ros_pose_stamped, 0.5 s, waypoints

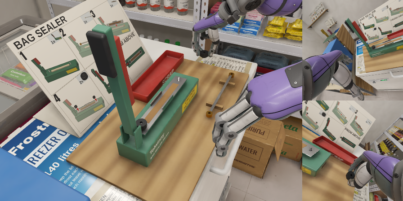R 548 -404 103, 0 0 -100, 89 -45 0, 18, tips 12 26 124, 24 60 126, 6 58 125, -10 43 56. L 482 105 273, 0 0 -100, -100 0 0, 96, tips 15 12 123, 21 -106 124, 4 -106 125, -13 -107 122. Camera 587 360 556, 14 -74 -66, -99 -14 -6
right_pose: {position: {x: 0.5476, y: -0.4038, z: 0.1033}, orientation: {x: 0.852, y: 0.523, z: -0.001, w: 0.001}}
right_gripper: {position: 0.0179}
right_thumb: {thumb_x: 0.0120, thumb_y: 0.0257, thumb_z: 0.1242}
right_index: {index_x: 0.0243, index_y: 0.0597, index_z: 0.1256}
right_middle: {middle_x: 0.0061, middle_y: 0.0577, middle_z: 0.1252}
right_ring: {ring_x: -0.0101, ring_y: 0.0435, ring_z: 0.0560}
left_pose: {position: {x: 0.4817, y: 0.1047, z: 0.2735}, orientation: {x: 0.707, y: -0.707, z: 0.000, w: 0.001}}
left_gripper: {position: 0.0960}
left_thumb: {thumb_x: 0.0150, thumb_y: 0.0120, thumb_z: 0.1231}
left_index: {index_x: 0.0211, index_y: -0.1057, index_z: 0.1242}
left_middle: {middle_x: 0.0040, middle_y: -0.1062, middle_z: 0.1253}
left_ring: {ring_x: -0.0125, ring_y: -0.1069, ring_z: 0.1215}

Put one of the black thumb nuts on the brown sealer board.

right_pose: {position: {x: 0.5458, y: -0.4074, z: 0.0319}, orientation: {x: 0.853, y: 0.521, z: -0.002, w: 0.000}}
right_gripper: {position: 0.0026}
right_thumb: {thumb_x: 0.0171, thumb_y: 0.0397, thumb_z: 0.1207}
right_index: {index_x: 0.0218, index_y: 0.0496, index_z: 0.1221}
right_middle: {middle_x: 0.0060, middle_y: 0.0540, middle_z: 0.1238}
left_pose: {position: {x: 0.4817, y: 0.1051, z: 0.2735}, orientation: {x: 0.708, y: -0.706, z: 0.000, w: 0.000}}
